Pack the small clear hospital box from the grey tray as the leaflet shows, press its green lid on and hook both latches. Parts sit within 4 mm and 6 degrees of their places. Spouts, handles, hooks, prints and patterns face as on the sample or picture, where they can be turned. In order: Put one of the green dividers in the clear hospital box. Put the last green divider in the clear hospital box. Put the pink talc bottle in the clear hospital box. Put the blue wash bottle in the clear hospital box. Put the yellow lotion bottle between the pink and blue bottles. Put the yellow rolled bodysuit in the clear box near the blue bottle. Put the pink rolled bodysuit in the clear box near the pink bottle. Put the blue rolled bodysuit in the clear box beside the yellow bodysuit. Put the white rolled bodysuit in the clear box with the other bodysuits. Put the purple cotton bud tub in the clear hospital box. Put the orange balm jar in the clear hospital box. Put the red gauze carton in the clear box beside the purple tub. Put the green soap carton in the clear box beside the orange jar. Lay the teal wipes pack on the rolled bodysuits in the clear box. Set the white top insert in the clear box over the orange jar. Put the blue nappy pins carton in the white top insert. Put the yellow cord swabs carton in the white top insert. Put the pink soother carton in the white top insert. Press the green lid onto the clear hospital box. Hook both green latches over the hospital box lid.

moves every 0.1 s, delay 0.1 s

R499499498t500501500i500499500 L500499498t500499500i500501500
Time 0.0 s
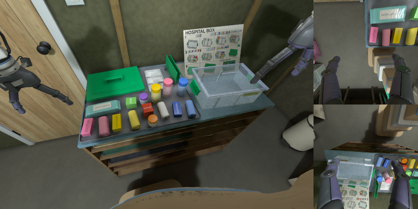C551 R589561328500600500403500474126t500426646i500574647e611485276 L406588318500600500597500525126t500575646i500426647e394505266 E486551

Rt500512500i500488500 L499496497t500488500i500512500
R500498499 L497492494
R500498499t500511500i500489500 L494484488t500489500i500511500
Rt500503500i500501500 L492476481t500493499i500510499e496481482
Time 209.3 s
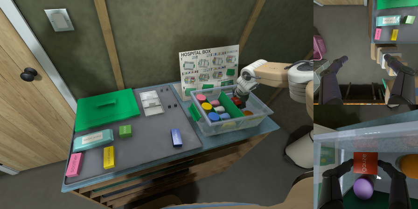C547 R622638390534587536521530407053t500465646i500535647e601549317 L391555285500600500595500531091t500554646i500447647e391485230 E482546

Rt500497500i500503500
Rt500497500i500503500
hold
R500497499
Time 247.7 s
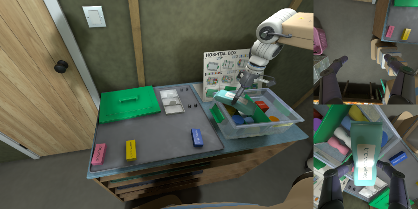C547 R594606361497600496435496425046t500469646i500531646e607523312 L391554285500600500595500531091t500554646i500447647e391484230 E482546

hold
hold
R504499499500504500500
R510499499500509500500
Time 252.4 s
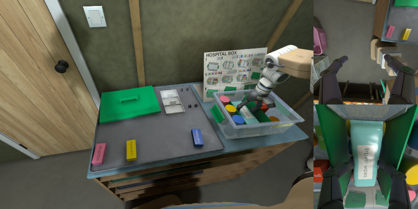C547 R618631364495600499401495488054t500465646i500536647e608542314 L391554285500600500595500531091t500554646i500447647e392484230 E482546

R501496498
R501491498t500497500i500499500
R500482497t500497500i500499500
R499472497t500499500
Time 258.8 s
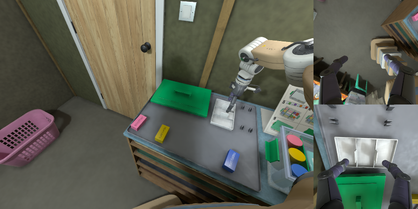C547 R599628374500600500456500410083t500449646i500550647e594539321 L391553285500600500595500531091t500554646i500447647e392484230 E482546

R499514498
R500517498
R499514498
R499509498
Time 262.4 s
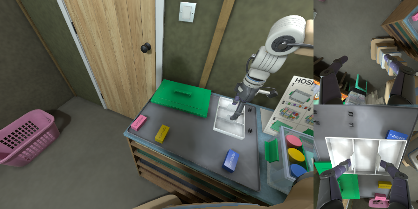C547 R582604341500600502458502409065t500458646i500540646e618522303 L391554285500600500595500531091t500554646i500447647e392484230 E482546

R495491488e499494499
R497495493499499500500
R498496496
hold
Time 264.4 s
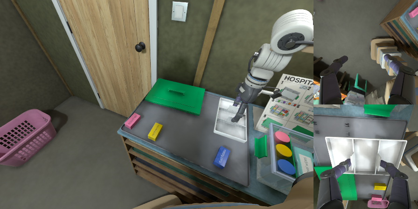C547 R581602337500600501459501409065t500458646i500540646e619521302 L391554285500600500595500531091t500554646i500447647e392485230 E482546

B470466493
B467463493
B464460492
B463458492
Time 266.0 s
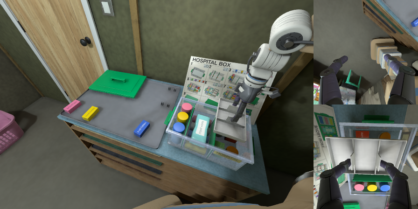C546 R580602338500600501459501409065t500458646i500540646e616521304 L391554286500600500595500531091t500554646i500447647e389485231 E482546

B489488498
B494494499
hold
hold
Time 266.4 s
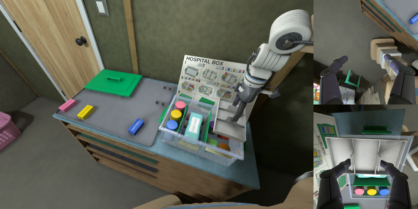C547 R580602338500600501459501409065t500458646i500540646e617521303 L391554286500600500595500531091t500554646i500447647e391485231 E482546

hold
hold
hold
R498500494
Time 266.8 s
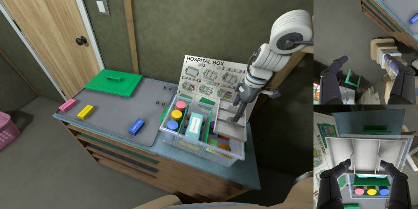C547 R581602338500600501459501409065t500458646i500540646e618521302 L391554285500600500595500531091t500554646i500447647e392485230 E482546

R495501490500499500500
R492503486
R491505484500499500500
R492504485500498500500
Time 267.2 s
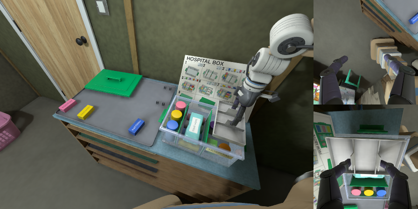C547 R578604333500600501460501408065t500458646i500540646e619522302 L391554285500600500595500531091t500554646i500447647e392485230 E482546

R495502489
R497500493499500501500
R498499496
R499499498
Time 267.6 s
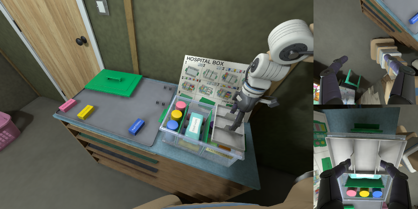C547 R577605330500600500461500408065t500458646i500540646e619522302 L391554285500600500595500531091t500554646i500447647e392485230 E482546

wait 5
R500498498
hold
hold
R500498499
hold
hold
hold
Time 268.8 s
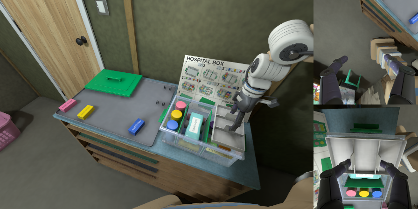C547 R577605330500600500461500408065t500458646i500540646e619523302 L391554285500600500595500531091t500554646i500447647e392485230 E482546

hold
R499503499501499500500
R499508499
R500512499501500500500
R500515499
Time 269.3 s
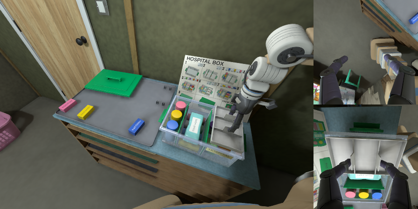C547 R577609330500600501462501408065t500458646i500540646e619524302 L391554285500600500595500531091t500554646i500447647e392485230 E482546

R500516499
R500517499
R500517499
R500516499
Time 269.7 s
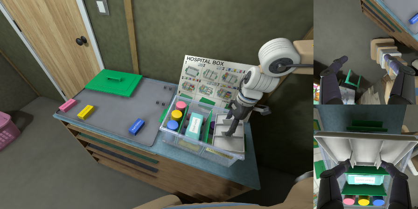C547 R576616330500600501462501408065t500458646i500540646e619527304 L391554285500600500595500531091t500554646i500447647e392485230 E482546

R501515498
R502513498
R502510498
R501507498
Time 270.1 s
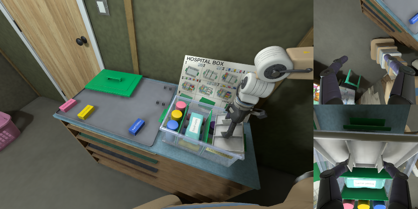C546 R577621330499600501461501408065t500458646i500540646e619529305 L391555286500600500595500531091t500554646i500447647e392485231 E482546

R501505498
Ri500474496
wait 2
R501501499
R500499499500500501500
R499496499501500502500
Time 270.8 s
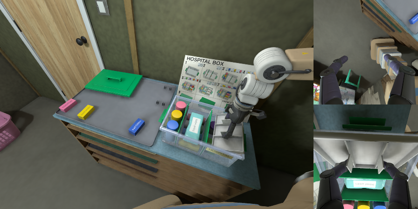C547 R576621330499600501461501408065t500458646i500540646e619529305 L391555286500600500595500531091t500554646i500447647e392485231 E482546

R498492499502500503500
R498489499504500507500 L500499498
R498488499506500512500
R499487499507500515500
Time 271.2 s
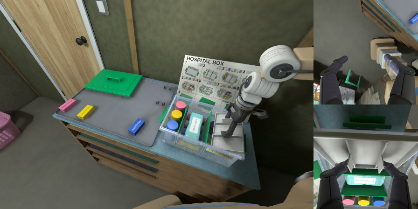C547 R575618330491599505461501408065t500458646i500540647e625532297 L391555285500600500595500531091t500554646i500447647e392485230 E482546

R501487499507500516500
R501488499507500517500
R500490499507500516500
R500492499506500514500
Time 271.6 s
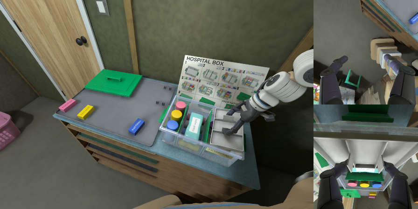C547 R575613331467593516461501408065t500458646i500540647e636542280 L391554286500600500595500531091t500554646i500447647e391485230 E482546

R500493498505500511500
R500495499504500508500
R500496499502500505500
R500497498501500503500
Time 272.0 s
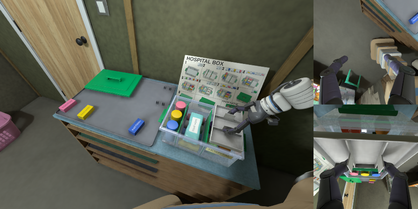C547 R574611331454586521461502408065t500458646i500540647e638547272 L391554286500600500595500531091t500554646i500447647e391485231 E482546

R499498498501500502500
hold
hold
hold
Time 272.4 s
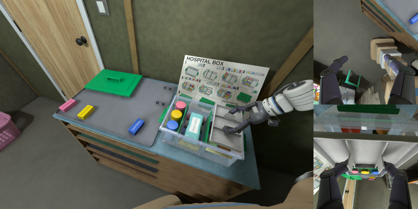C547 R574611331451584522461502408065t500458646i500540647e638548270 L391555286500600500595500531091t500554646i500447647e391485231 E482546

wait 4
R500499499499499499500
R500500499498499499500
R500503499
R500505498499500500500
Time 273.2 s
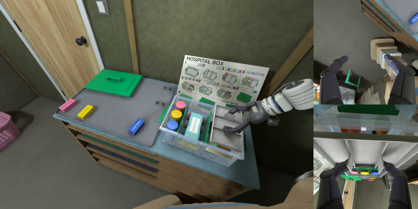C547 R574611331451585520462500408065t500458646i500540647e638547272 L391554286500600500595500531091t500554646i500447647e391485231 E482546

R500506498
R500507498
R500509498
R500509499
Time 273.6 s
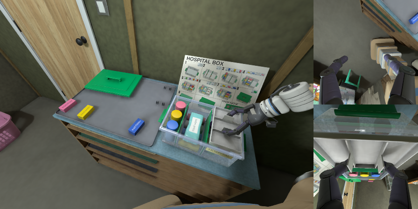C547 R575614331451585519462499408065t500458646i500540647e638547272 L391555286500600500595500531091t500554646i500447647e391485231 E482546

R500508498
R500506498
R500504498e500496503
R500501499e500494503
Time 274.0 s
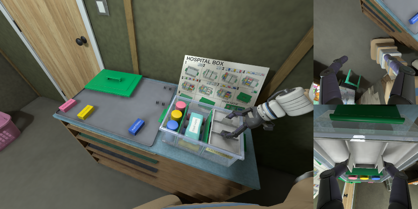C547 R575619331451585520462499408065t500458646i500540647e638546272 L391555286500600500595500531091t500554646i500447647e391485231 E482546

hold
hold
hold
hold
hold
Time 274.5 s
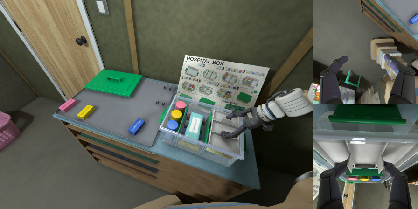C547 R575619331451585520462499408065t500458646i500540647e638546272 L391554286500600500595500531091t500554646i500447647e392485231 E482546

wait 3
R500499498
R500500498
R501502498
R501502498
R501503498
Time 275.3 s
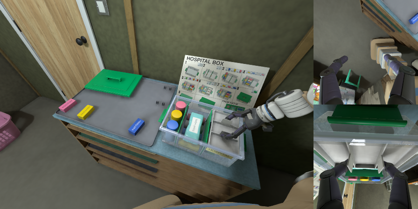C547 R575620331451585520462499408065t500458646i500540647e638546272 L391554286500600500595500531091t500554646i500447647e392485231 E482546

R501504498
R501505498
R501507498
R501508498
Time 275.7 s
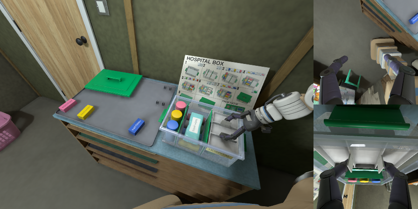C547 R575623330451585520462499408065t500458646i500540647e638546273 L391554286500600500595500531091t500554646i500447647e392485230 E482546

R501507499e499495506
R500505498e499495505
R500502498e500496503
hold
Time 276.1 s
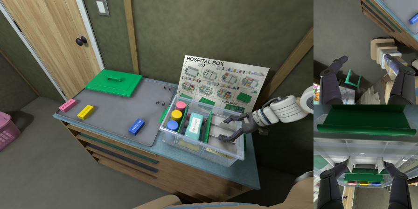C547 R575626331451585520462500408065t500459646i500540647e637544274 L391555286500600500595500531091t500554646i500447647e392485230 E482546

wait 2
Rt500509499i500486498
Rt500499500i500499500
Rt500498500i500502500
R500500499t500496500i500504500
Rt500493500i500508500
Rt500493500i500508500
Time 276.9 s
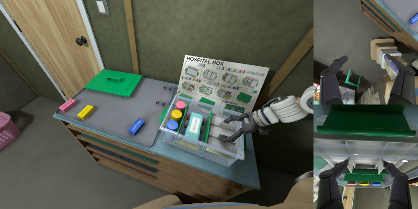C547 R575627331451585520462499408071t500455646i500543647e637544275 L391555286500600500595500531091t500554646i500447647e391485231 E482546

Rt500496500i500505500
hold
R500495499
R500491498t500501500
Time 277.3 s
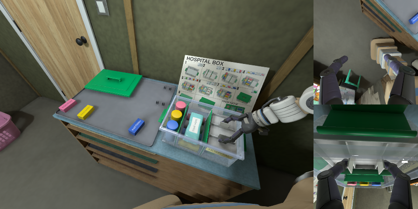C547 R575627331451585520462499408083t500450646i500549647e637544275 L391555286500600500595500531091t500554646i500447647e391485231 E482546

R499484498
R499477499
R498477499501500499500
R496482499501499499500
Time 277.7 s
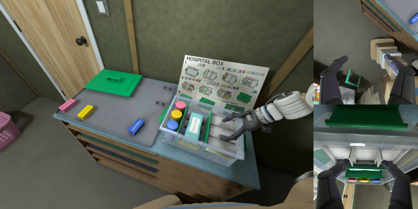C547 R575620330451585520462500408082t500451646i500549647e638544272 L391554286500600500595500531091t500554646i500447647e391485231 E482546

R490485500502496497500t500511500i500488500
R480486500504492494500
R469488500506488491500t500510500i500488500
R458489501508484488500i500495500
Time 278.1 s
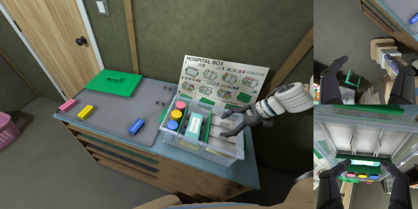C547 R569613331456587520470507405063t500460646i500540647e636541280 L391554286500600500595500531091t500554646i500447647e391485231 E482546

R452490501508481486500t500504500i500496500
R450490500508479485500t500504500i500493499e455473565
R453491500507480486500t500502500i500498500e448472559
R460491500506483488500
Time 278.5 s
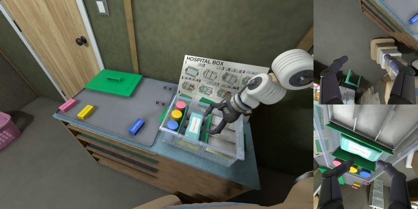C547 R549610331469593520501522402052t500465646i500534646e618531305 L391555286500600500595500531091t500554646i500447647e392485230 E482546

R466493499504486490500
R475495499503489492500
R482496499502492495500
R488497500501495497500
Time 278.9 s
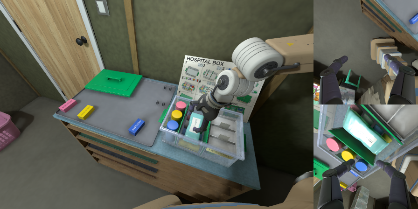C547 R537608331478595520522525406053t500465646i500534647e603526316 L391555285500600500595500531091t500554646i500447647e392485230 E482546

R494497499500497498500
R497498499500498499500
hold
R500499499
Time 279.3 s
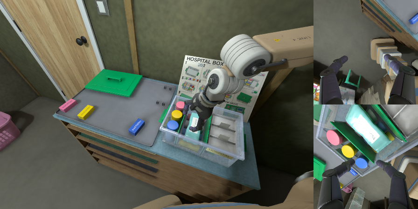C547 R533608332480596520529525407053t500465646i500534647e598524318 L391555285500600500595500531091t500554646i500447647e392485230 E482546

hold
hold
B503503500
B510512500
B520524501
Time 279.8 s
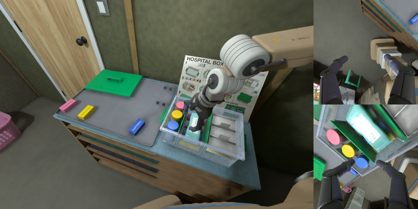C546 R533608332480596520529525408053t500465646i500534647e597524318 L391554286500600500595500531091t500554646i500447647e391485230 E482546

B527532501
B528533501
B523527501
B515517501
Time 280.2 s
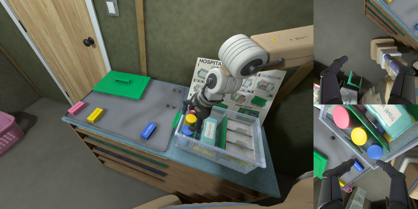C547 R533608332481596520529525407053t500465646i500534647e600524317 L391556286501600500595500532091t500554646i500447647e395485229 E482546

hold
hold
hold
hold
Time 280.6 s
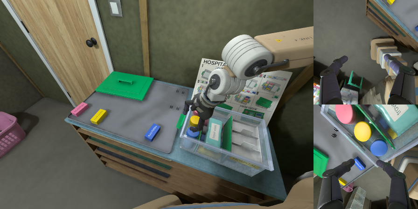C547 R534607331480596520528525408053t500465646i500534647e598525318 L392554285500600500595500531091t500554646i500447647e391484230 E482546

hold
hold
hold
hold
